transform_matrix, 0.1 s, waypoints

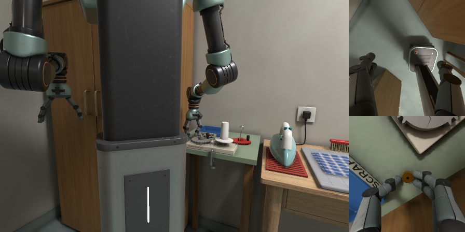R 397 -380 25, 0 0 -100, -13 99 0, 24, tips 0 -21 146, 12 21 146, -12 21 146. L 350 258 158, 0 0 -100, 0 -100 0, 126, tips 0 75 145, 12 -74 147, -12 -74 147. Base. Camera -566 83 315, 93 -34 -17, -34 -94 2
right matrix: -0.992 -0.127 0.001 0.397 -0.127 0.992 0.001 -0.380 -0.002 0.001 -1.000 0.025; gripper: 0.024; thumb: 0.000 -0.021 0.146; index: 0.012 0.021 0.146; middle: -0.012 0.021 0.146
left matrix: 1.000 0.001 -0.001 0.350 0.001 -1.000 0.003 0.258 -0.001 -0.003 -1.000 0.158; gripper: 0.126; thumb: 0.000 0.075 0.145; index: 0.012 -0.074 0.147; middle: -0.012 -0.074 0.147
base: 0.000 0.000 0.000

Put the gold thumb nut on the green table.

right matrix: -0.994 -0.107 0.002 0.394 -0.107 0.994 0.001 -0.381 -0.002 0.001 -1.000 0.042; gripper: 0.037; thumb: 0.000 -0.028 0.146; index: 0.012 0.027 0.146; middle: -0.012 0.027 0.146
left matrix: 1.000 0.001 -0.001 0.349 0.001 -1.000 0.000 0.258 -0.001 0.000 -1.000 0.159
